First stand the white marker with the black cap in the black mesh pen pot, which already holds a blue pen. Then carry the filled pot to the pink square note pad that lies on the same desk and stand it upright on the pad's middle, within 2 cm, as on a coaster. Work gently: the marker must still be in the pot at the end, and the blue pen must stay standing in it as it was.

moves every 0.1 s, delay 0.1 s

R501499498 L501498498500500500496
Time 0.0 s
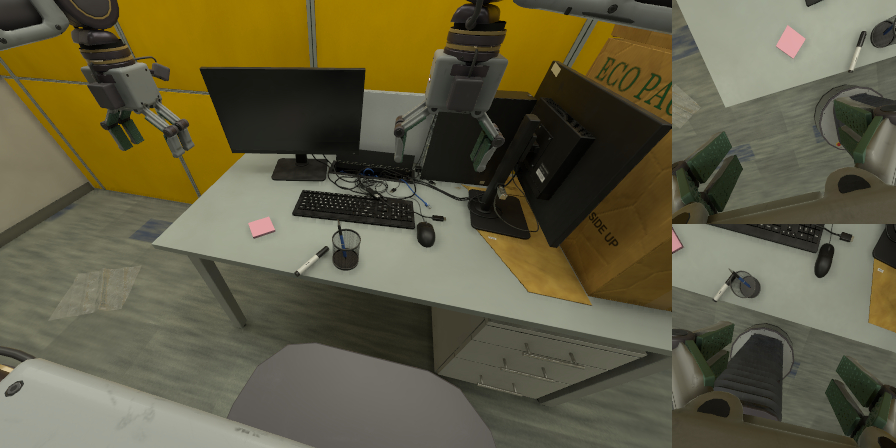C543 R540550338500600500597500476112e613509269 L406560363500600499597500476112e362517273

L500503498
L499511496501501499486
L497524494501503498500
R500498499 L495538491502504498484
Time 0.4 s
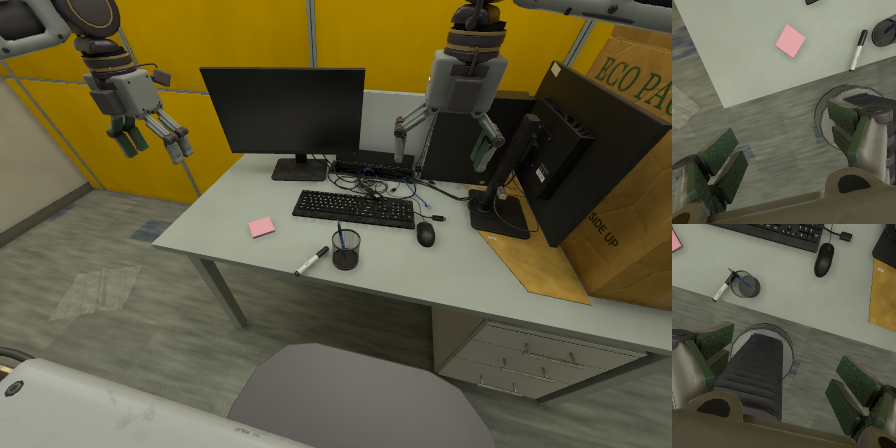C543 R540551337500600500597500476112e613509269 L405563362501600500597499475099e361519273

L495544491501504498500
L498539492501504497500
L499534493501503498500
L502533493502504498486
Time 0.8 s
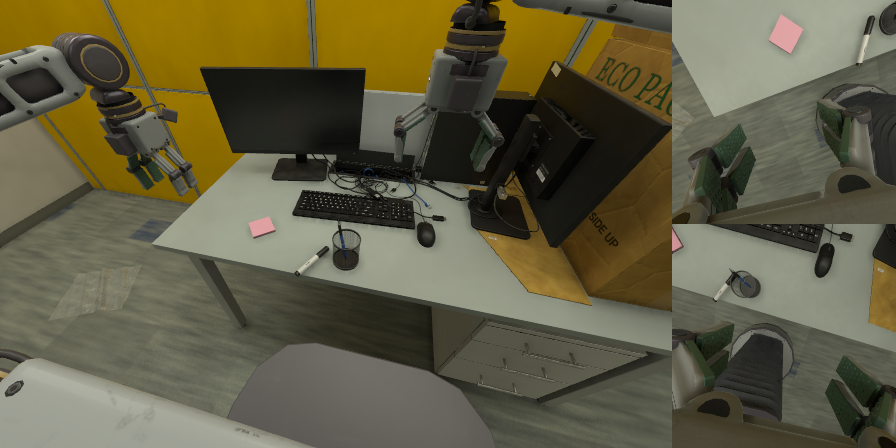C543 R540550338500600500597500476112e613509269 L404581360505600501595496469085e355536271

Re498500502 L505534493502504498500e497555501
L506535494501504497500e500549499
L509538494501505497485e502538497
L516542496502506496500e502527496
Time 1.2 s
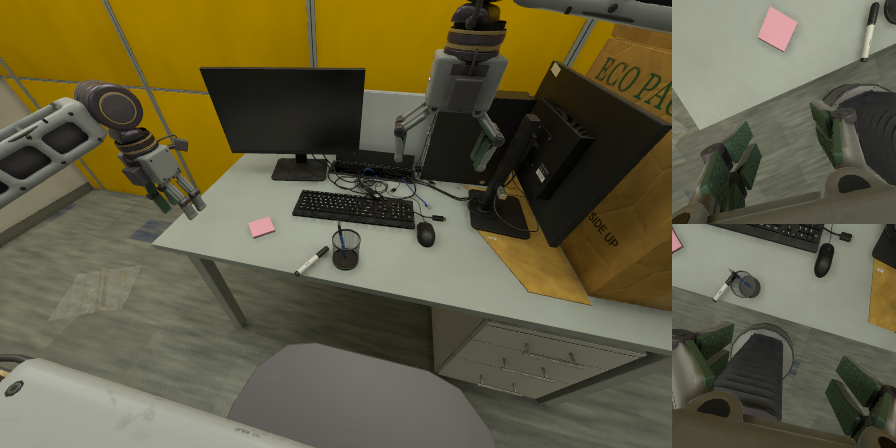C543 R540550338500600500597500476112e613509269 L406596358509600503593493464069e353560271

L522542498503506496479e502515498
L525535500503506497500e501502502
L527528502503505497483e502494508
L526522502502504497500e504505509
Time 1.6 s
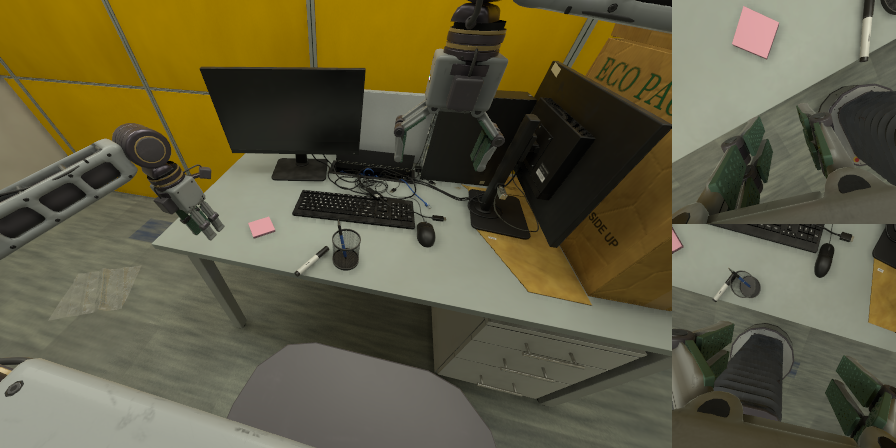C543 R540550338500600500597500476112e613509269 L415613358514599505589490456040e354568270

L525516503502504497500e508521511
L526512504502504497500e511529512
L526512504502504497497
L534512507502504496500
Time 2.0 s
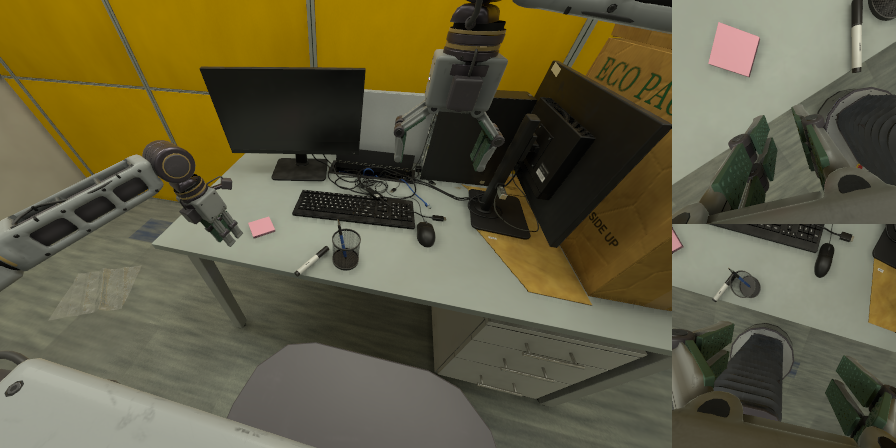C543 R540550338500600500597500476112e613509269 L426620359518598506586487450029e356574274

L545512510502505496500
L553509512502506496500
L555506513503506496500
L554503514503505497500
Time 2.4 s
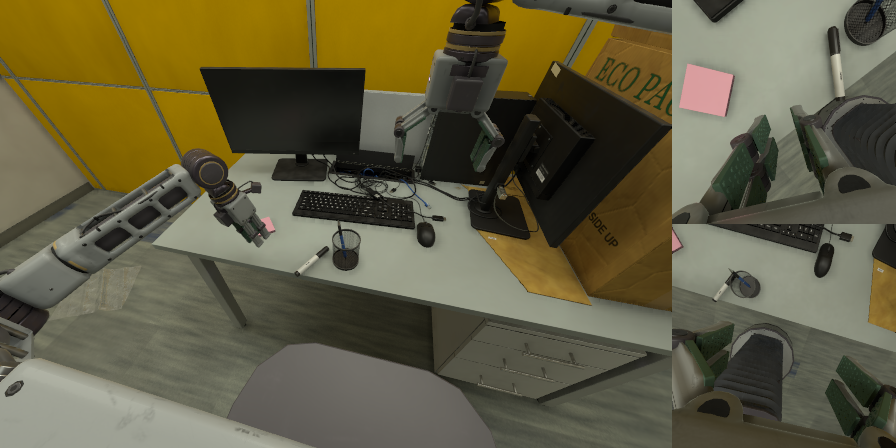C543 R540551338500600500597500476112e613509269 L445626364525597507581484443028e366589283

L554500514502504497500
L554497514502504497500
L553497514502504497500
L548505511502503497500
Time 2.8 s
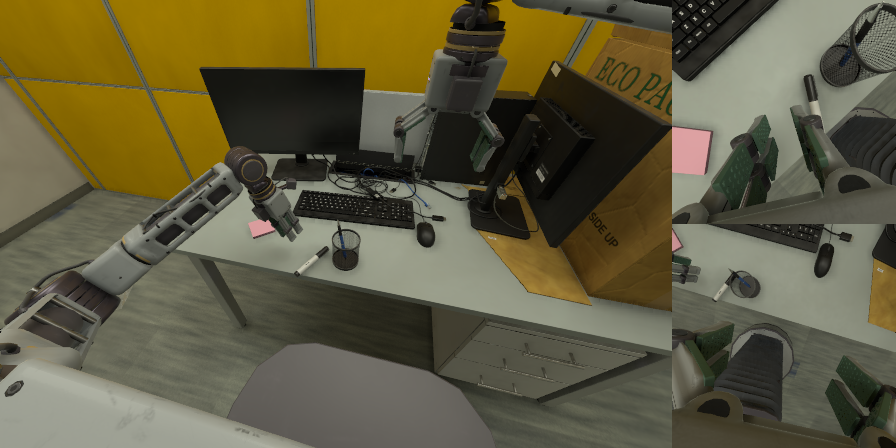C543 R540551337500600500597500476112e613509269 L468626370529595508576482438028e382599295

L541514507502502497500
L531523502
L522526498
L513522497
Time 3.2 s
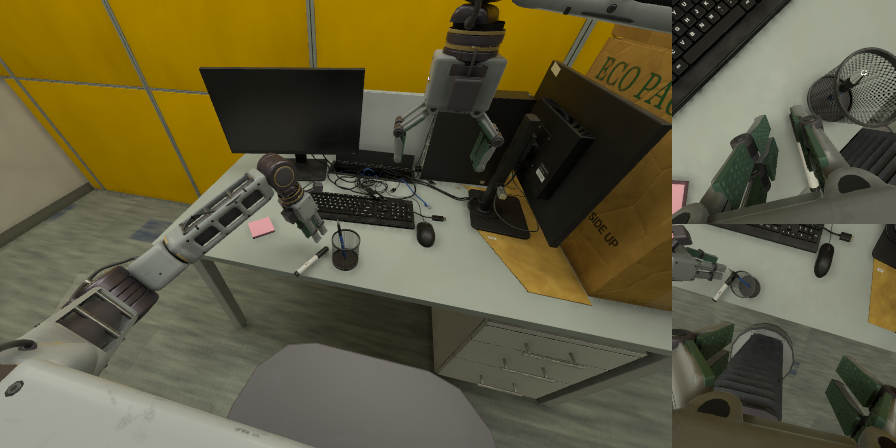C543 R540551337500600500597500476112e612509269 L484633373532594508574481435028e394604301

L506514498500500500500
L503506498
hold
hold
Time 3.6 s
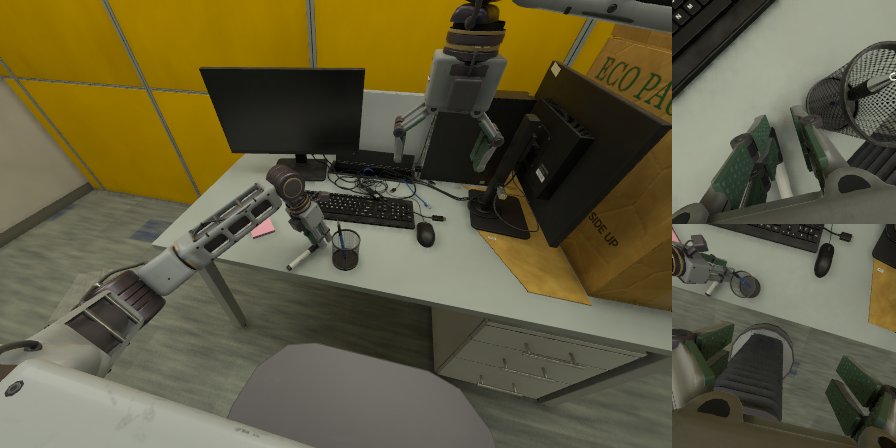C543 R540551337500600500597500476112e612509269 L487639372532594508573481435028e397607300

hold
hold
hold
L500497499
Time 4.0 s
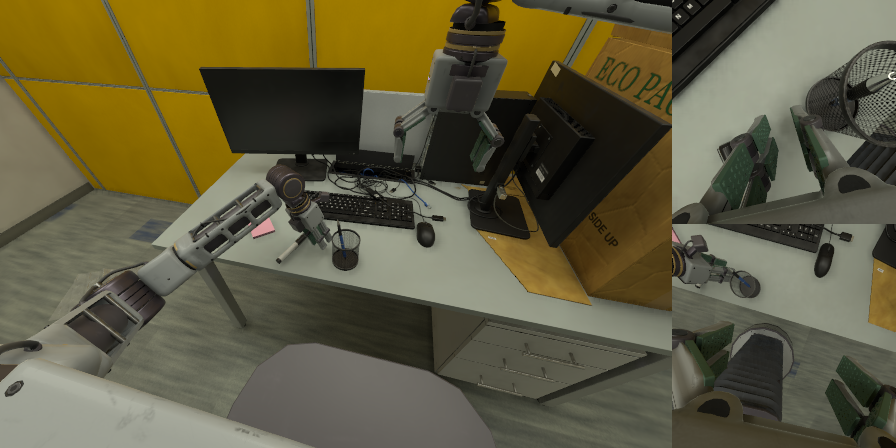C543 R540551337500600500597500476112e612509269 L486639372532594508574481435028e396607300

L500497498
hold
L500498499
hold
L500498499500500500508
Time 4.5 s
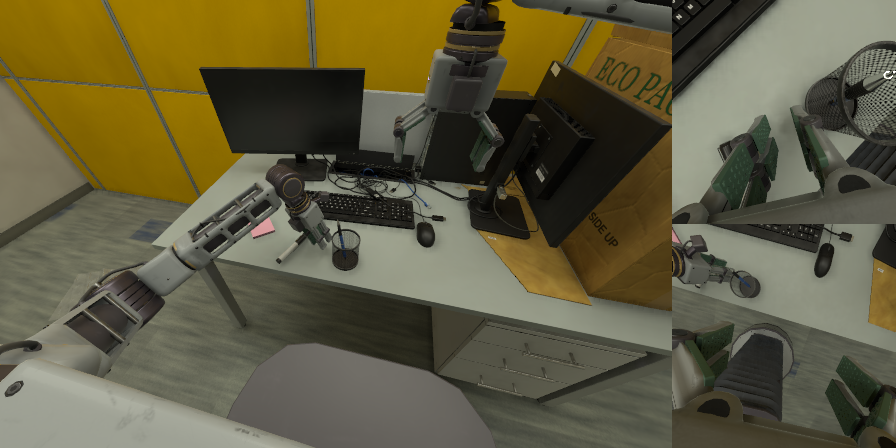C543 R540551337500600500597500476112e612509269 L486638372532594508574481435028e396607300

L497496502500500502500
L493494507499499505515
L488492514497497509500
L483493519496496513500
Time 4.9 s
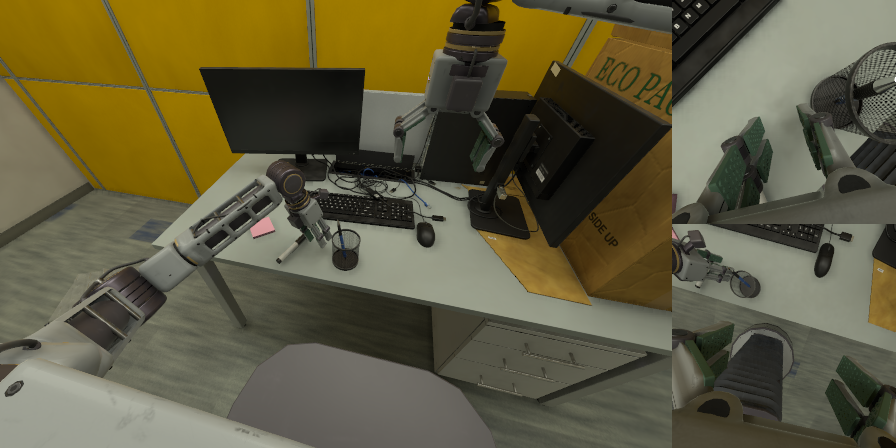C543 R540551337500600500597500476112e612509269 L484637374527596507575484436043e397606302

R501499499 L481497521496496515500
L482502520496496514500
L484508516496497512500
L488514513498497509496
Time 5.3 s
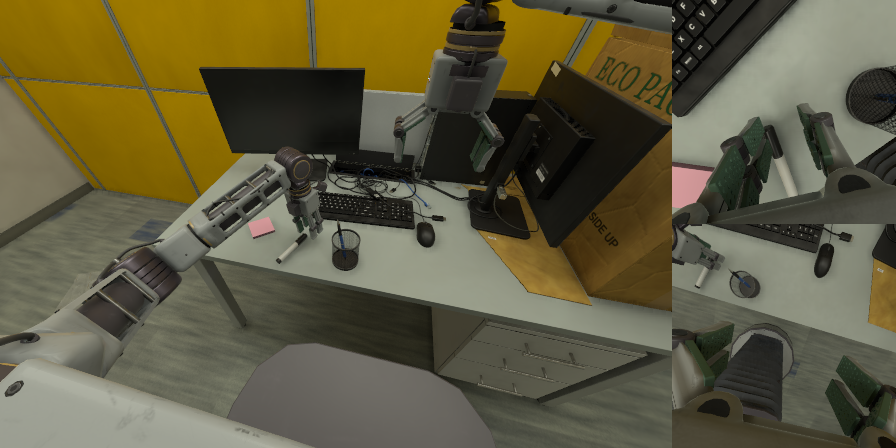C543 R540551337500600500597500476112e612509269 L477637383508600502581495441043e403600309

L493519508499498506500
L497519503
L499513500500500501500
L499507499
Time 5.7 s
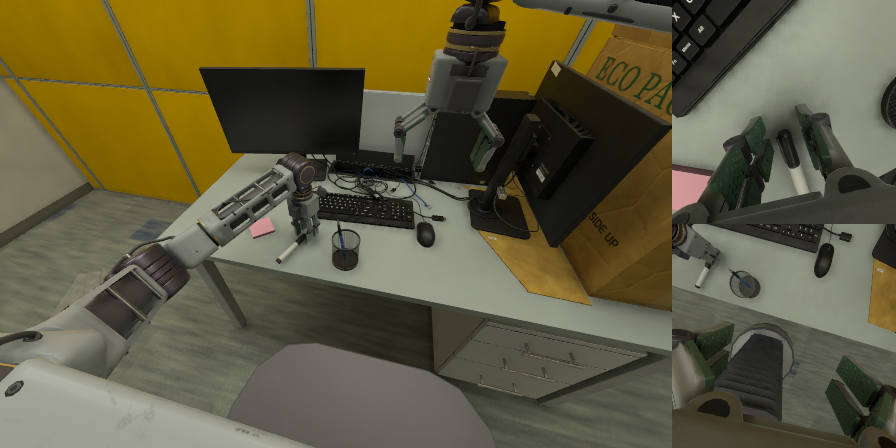C543 R540551337500600500597500476112e612509269 L474644386500600500582500443039e407600311

L500502499
hold
hold
L500498499500500500461
hold
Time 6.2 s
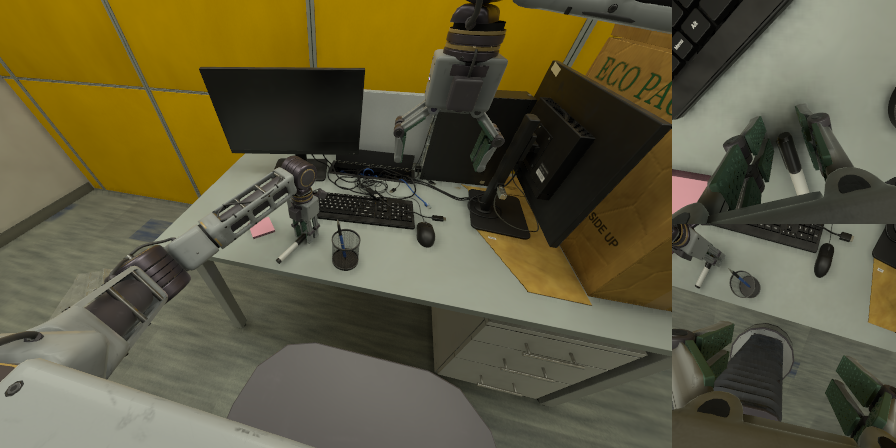C543 R540551337500600500597500476112e612509269 L474647387500600500582500443039e407601311

hold
hold
hold
hold
hold
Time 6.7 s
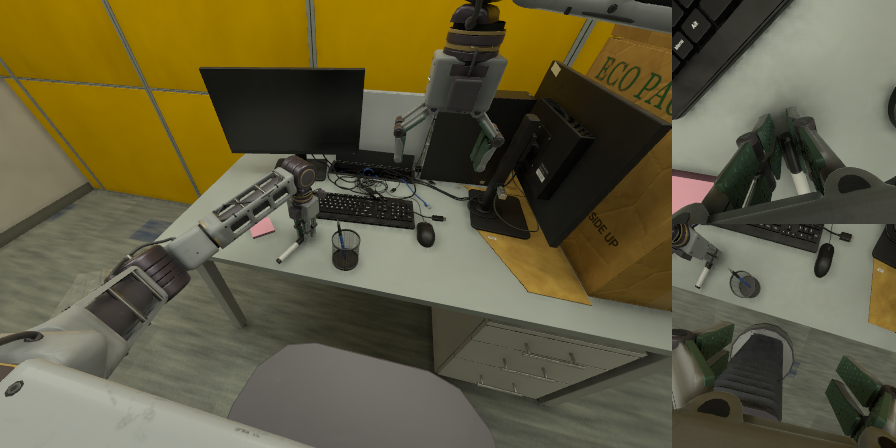C543 R540551337500600500597500476112e612509269 L474647387500600500582500443018e407601311

hold
L501493498502500499500
L503485497504501497500
L506473496507502495500
L509465495509502493500
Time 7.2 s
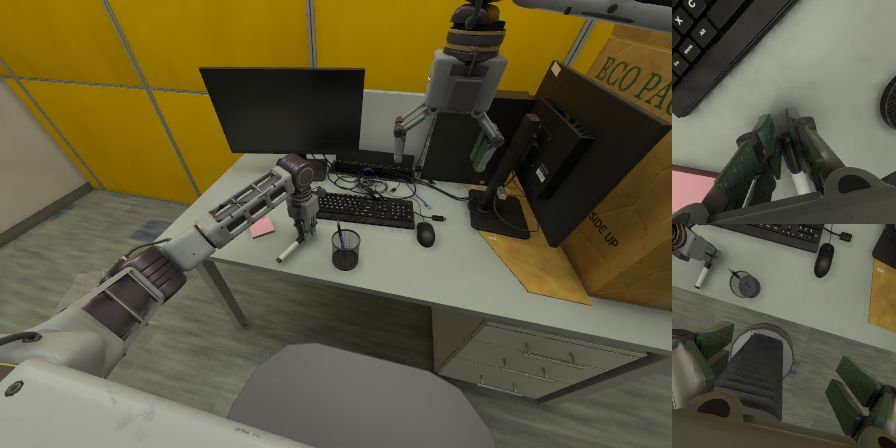C543 R540551337500600500597500476112e612509269 L475643386503600504582500442018e406601310

L513460493512502491500
L517459491513503490500
L520459489514504489500
L522459488514503489500
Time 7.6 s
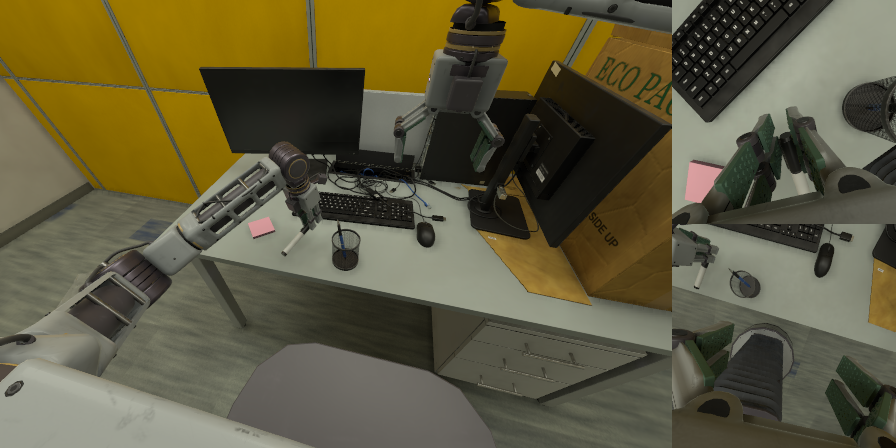C543 R540551337500600500597500476112e613509269 L480627383516596521579500439018e399600308

L522460488514503489500
L523460488514503489500
L522460487515504489500
L523460487515504489500e493501495
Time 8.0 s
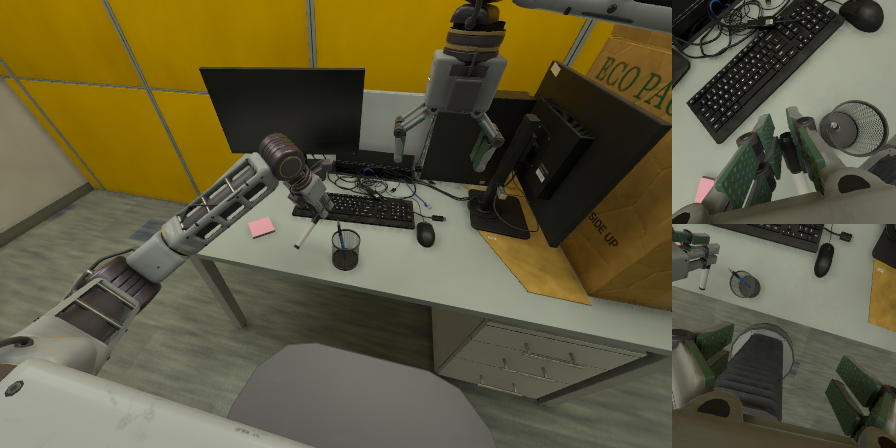C543 R540551337500600500597500476112e612509269 L490611379532586539577500436018e395601304

L523460487515504489500
L523460488514503488500
L523460487514503488500
L523462487515503489500
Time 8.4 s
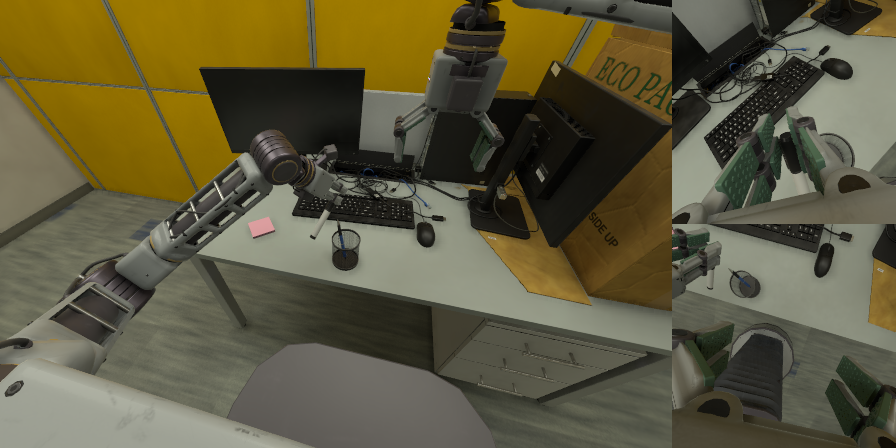C543 R540551337500600500597500476112e612509269 L498596374546572552574502433018e393602303

L524472486515503489500
L525484485513503490500
L526499484512503490500
L525509485511503492500
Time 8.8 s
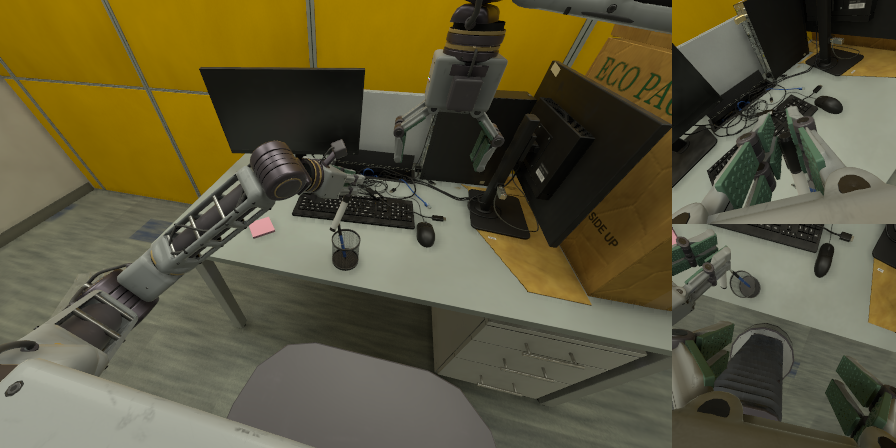C543 R540551338500600500597500476112e612509269 L509585368559550563571504430018e394605300

L520512488508502494500
L513507492505501496500
L506504496
L502501498
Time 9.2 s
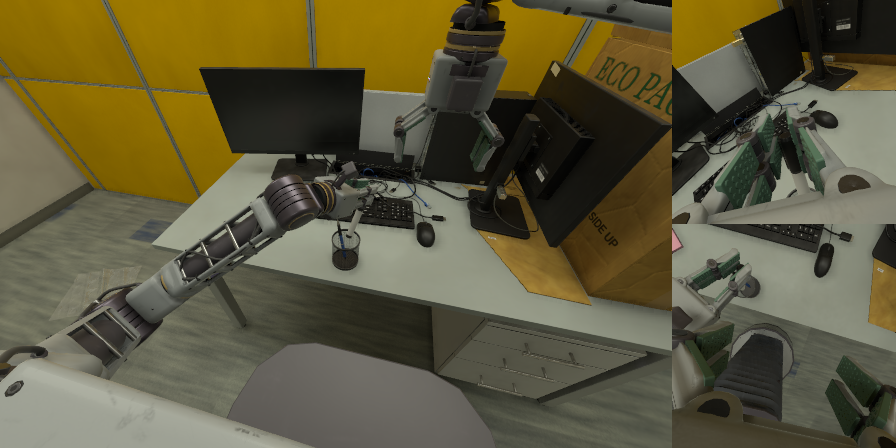C543 R540551338500600500597500476112e612509269 L516589364564538566570506429018e396612294

L500499499
hold
L500499499
L499505498
L498513498
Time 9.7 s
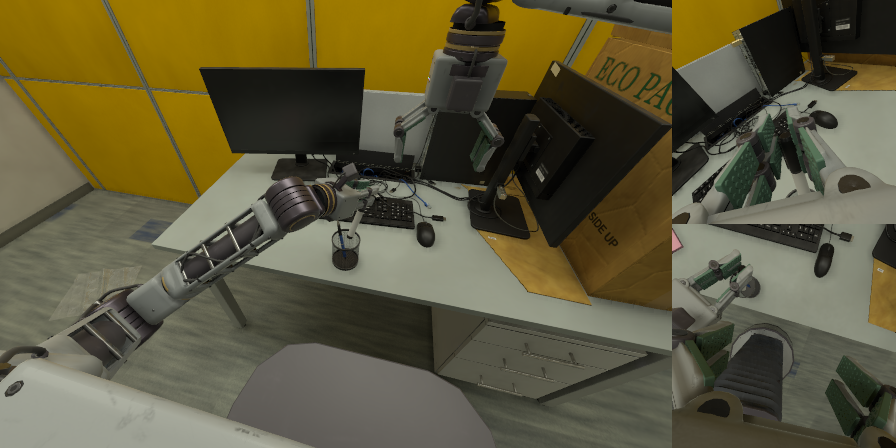C543 R540551338500600500597500476112e612509269 L516589364564538566570506429018e396613294

L497522497501500500500
L496530496
L495533495
L495533495500500499500
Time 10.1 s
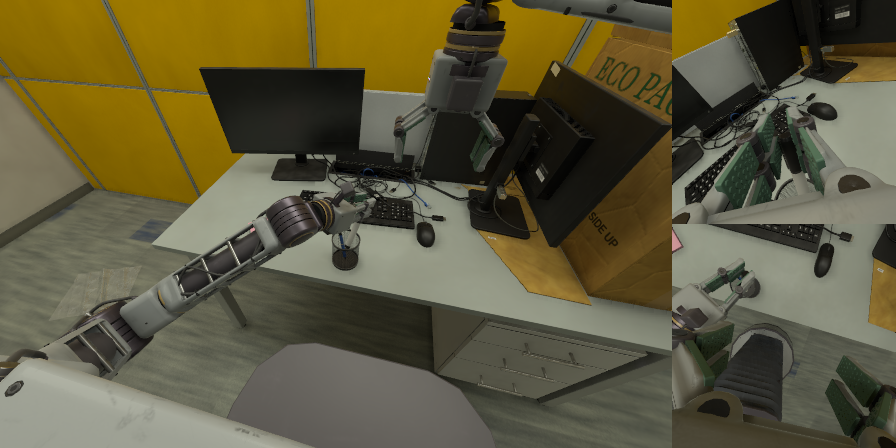C543 R540551338500600500597500476112e612509269 L515598363564538567570506429018e393615289

L496531496
L496527497
L497521497
L498514497
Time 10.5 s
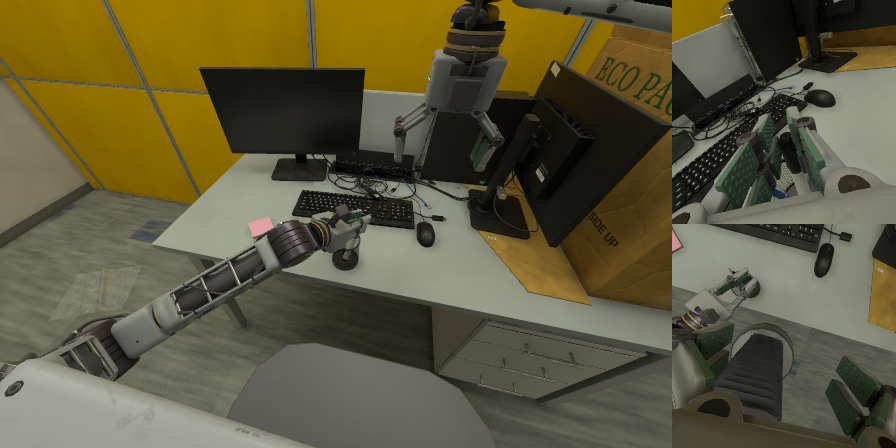C543 R540551338500600500597500476112e612509269 L513613362565538567570506429018e389618281

L499509497
L500505498
L500502499
hold
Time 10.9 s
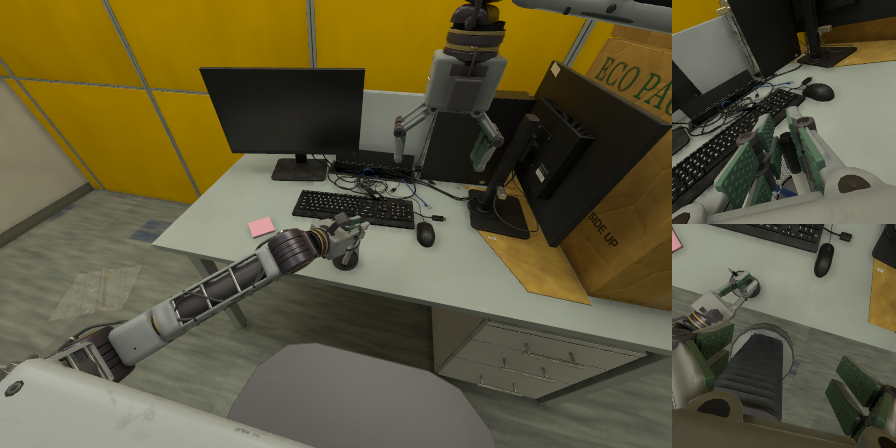C543 R540551338500600500597500476112e612509269 L513617362565538567570506429018e389619278

hold
L500499499500501500524
hold
hold
hold
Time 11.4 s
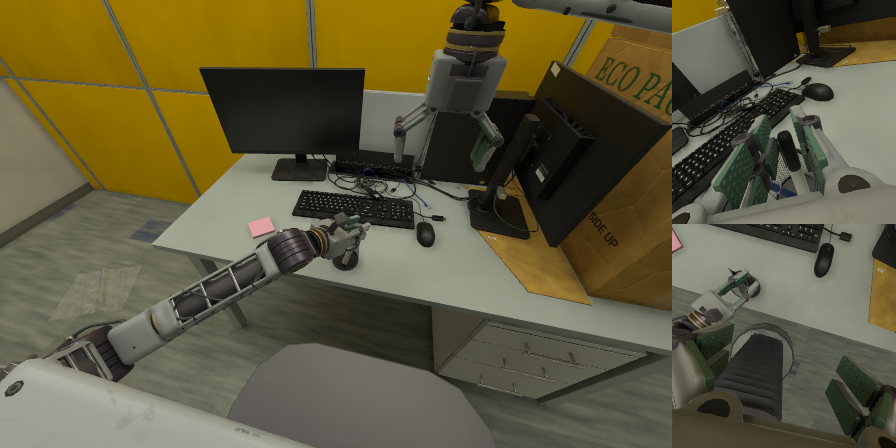C543 R540551338500600500597500476112e612509269 L513617362565538566569505428026e388618279

hold
hold
L499498498
L497496496
L492493491500499500504
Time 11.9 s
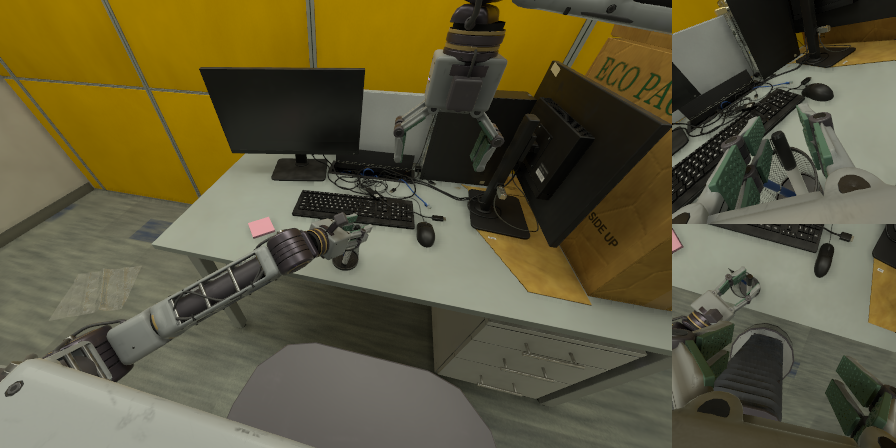C543 R540551338500600500597500476112e612509269 L512617361565538566569506428042e388618278

L486489484500497500500
L482490479500495500518
L481495478499491499500
L483505480499488499530
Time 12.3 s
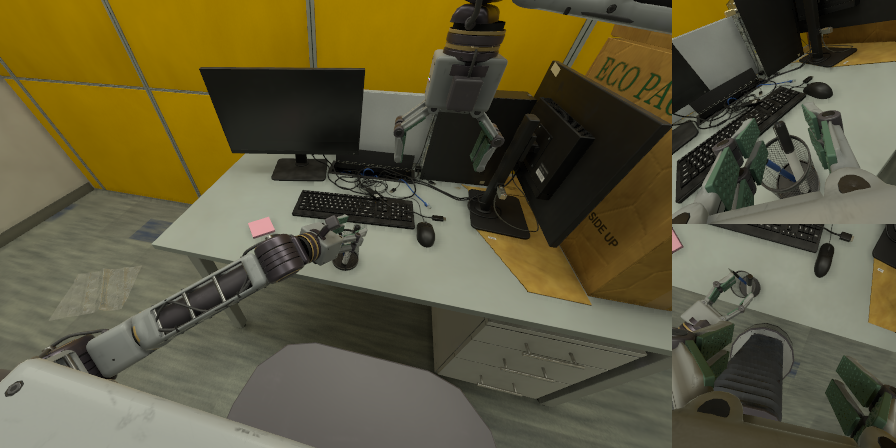C543 R540551338500600500597500476112e612509269 L507614356563538568572505431054e384617274

L486517484499486499500e508518468
L489525487498486498534e513520467
L491528489498486498500e516520466
L493524491499488499519
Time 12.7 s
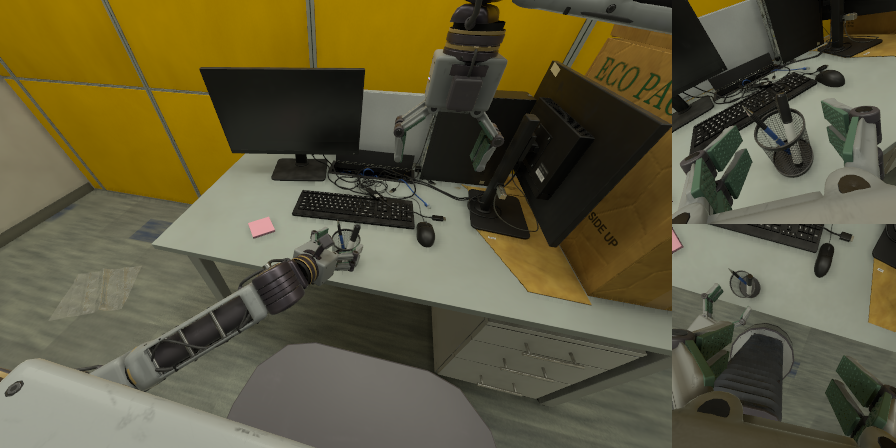C543 R545548343500600500597500476112e618507275 L505619354548538579585501447100e391621265

L495516493499491500500
L497508495
L499503498500498500500
hold
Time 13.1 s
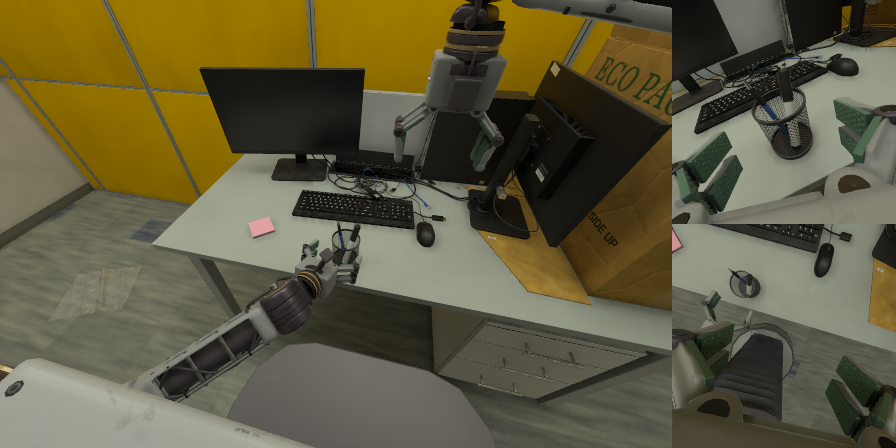C543 R545548343500600500597500476112e617507275 L503625352540539583590501457112e395626256

hold
L500498499
L502499502
L505502509
L509506518
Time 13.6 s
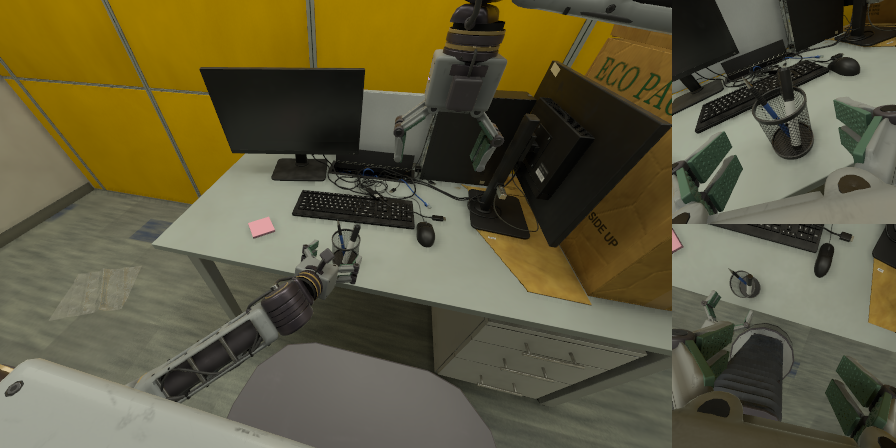C543 R545548343500600500597500476112e617507275 L503625352539539583590501457112e396626256

L513510527
L514510529500500499489
L512509526
L509506518500500500483
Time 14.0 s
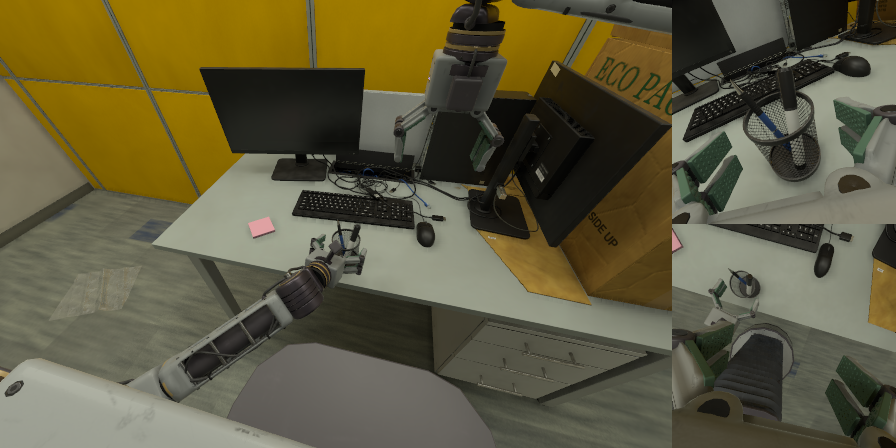C543 R545548343500600500597500476112e617507275 L508630362539539583590500457110e403629262

L505503511
L502501504
L501500501
hold
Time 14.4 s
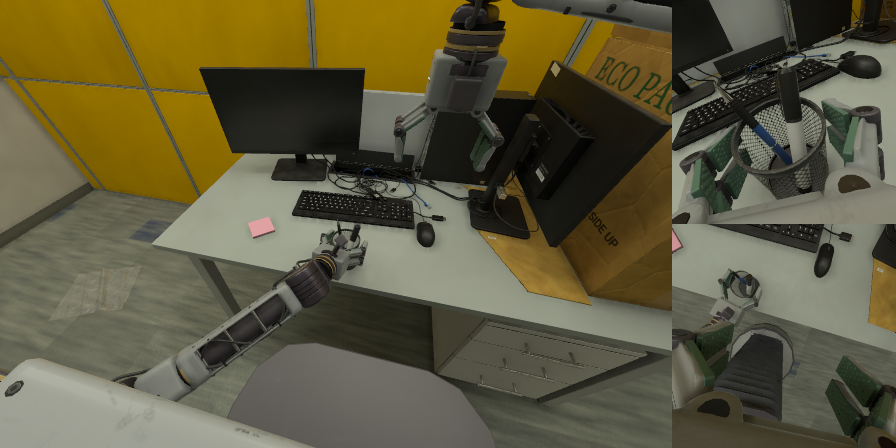C543 R540550338500600500597500476112e612509269 L506634363540539583590500457093e401632261

hold
L499498499500500500493
hold
hold
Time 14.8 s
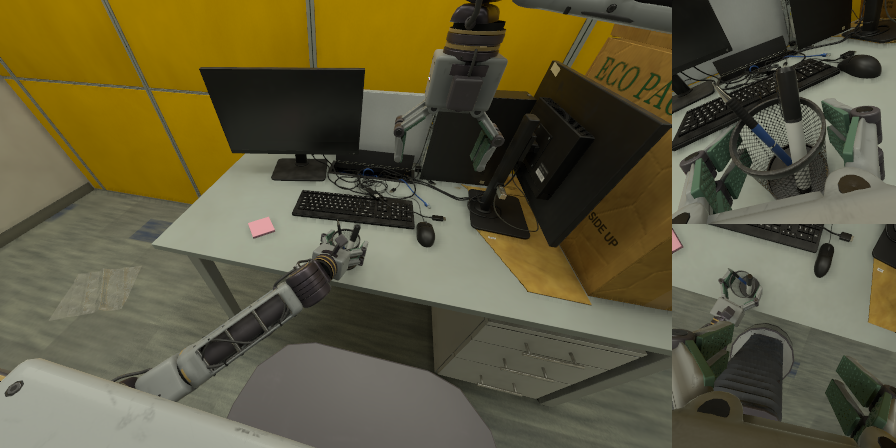C543 R540550338500600500597500476112e612509270 L506634363540539583590500457093e401632261

L500499499
L500499499500500500496
hold
L500499499500500500496
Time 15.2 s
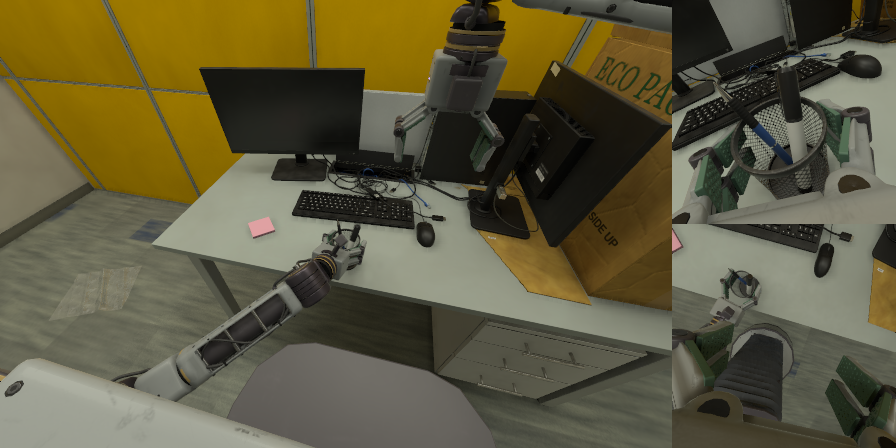C543 R540550338500600500597500476112e612509270 L506634363540539583590500457083e401632261

hold
L500498499500500500494
hold
hold
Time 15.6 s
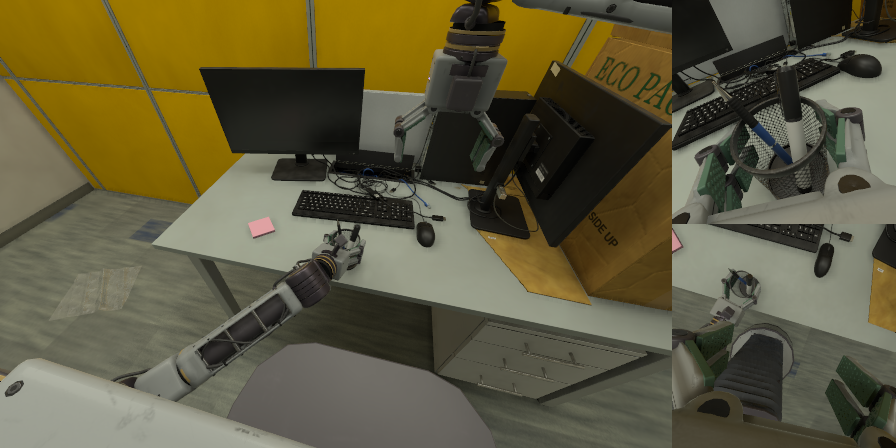C543 R540550338500600500597500476112e612509270 L506634363540539583590500457078e401632261

hold
hold
hold
L500497500
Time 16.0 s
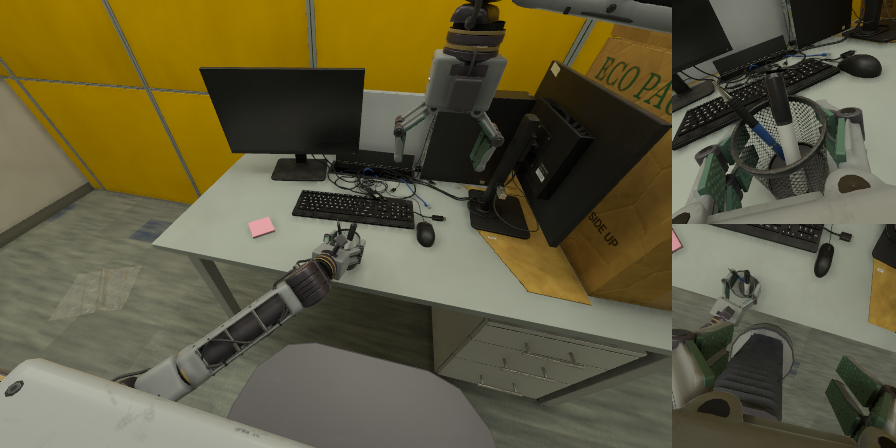C543 R540550338500600500597500476112e612509270 L506634363540539583590500457078e401632261

L499496500e497498505
L496494501
L493492502
L487490505500499500500
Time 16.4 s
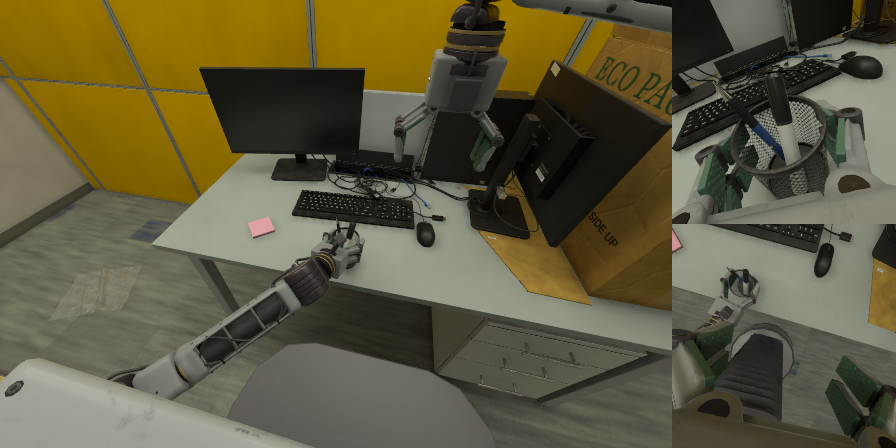C543 R540550338500600500597500476112e612509270 L506633364540539583590500457078e400631262

L481489508500498500500
L473489512500497500500
L467490515501495500500
L460492518501494500500
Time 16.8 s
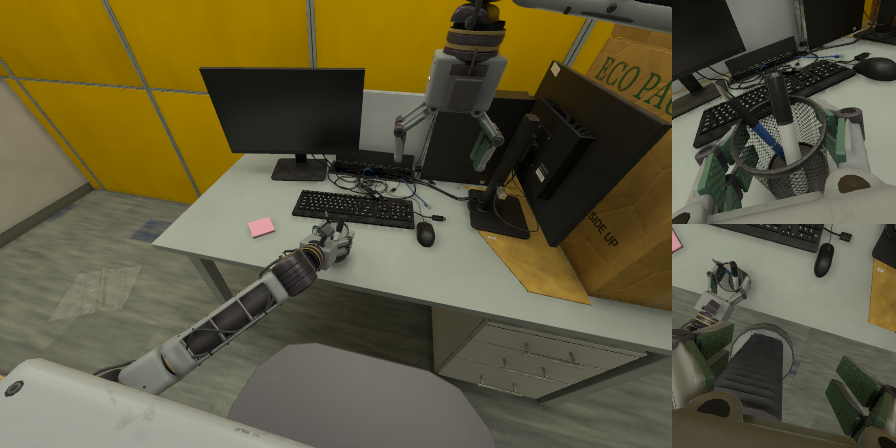C543 R540550338500600500597500476112e612509269 L498630367538540584591500459078e396629263

L456494519500493500500e481488499
L453496521500491500500e481488500
L452497522500491500500
L455498521500491500500
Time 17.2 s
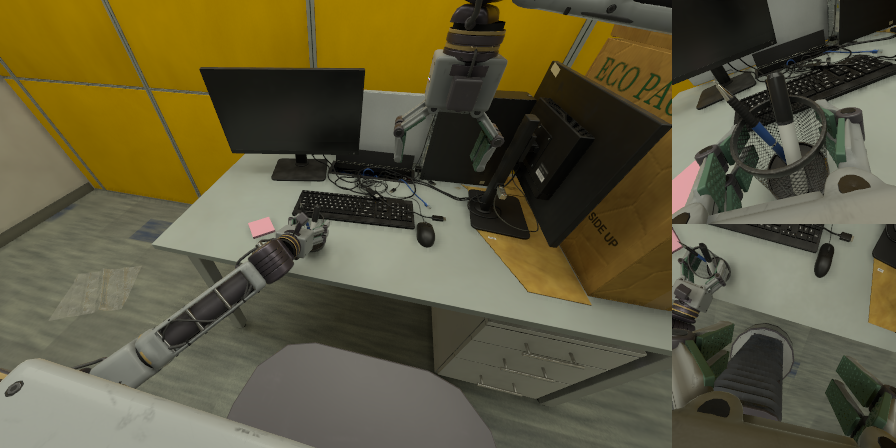C543 R540551338500600500597500476112e612509269 L478628377528539588595500470078e387624262

L459497519501492500500
L467498514501494500500
L474498511500495500500
L483498507500496500500
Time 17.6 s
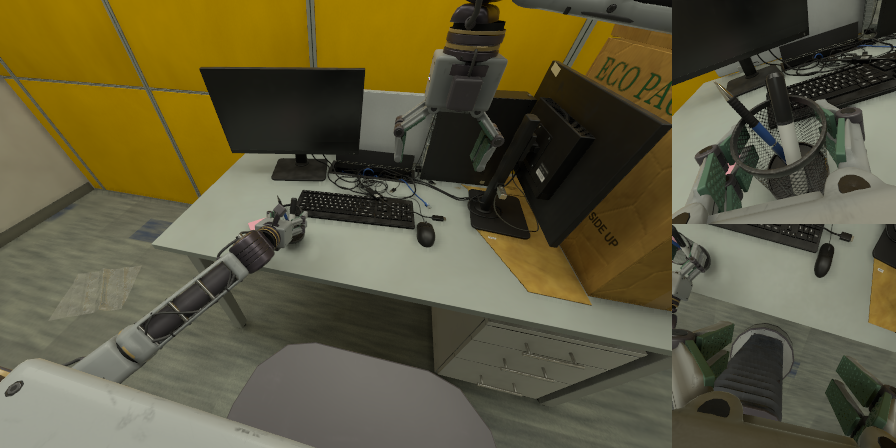C543 R540550338500600500597500476112e613509269 L462628385519539590598500479078e382621261

L490498504
L496498501
hold
hold
